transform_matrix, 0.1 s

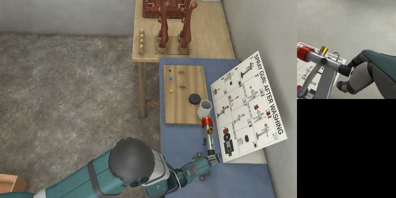R 387 -496 971, 59 -64 -50, 8 -56 82, 18, tips 16 24 124, 15 72 126, 6 43 74. Base. Camera 38 -293 1831, 55 7 -83, 16 -99 2
matrix: 0.807 0.078 0.585 0.387 0.520 -0.564 -0.642 -0.496 0.280 0.822 -0.496 0.971; gripper: 0.018; thumb: 0.016 0.024 0.124; index: 0.015 0.072 0.126; middle: 0.006 0.043 0.074
base: 0.000 0.000 0.000

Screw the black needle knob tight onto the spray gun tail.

matrix: 0.807 0.078 0.585 0.386 0.523 -0.554 -0.648 -0.495 0.273 0.829 -0.488 1.004; gripper: 0.017; index: 0.015 0.068 0.125; middle: 0.007 0.043 0.074
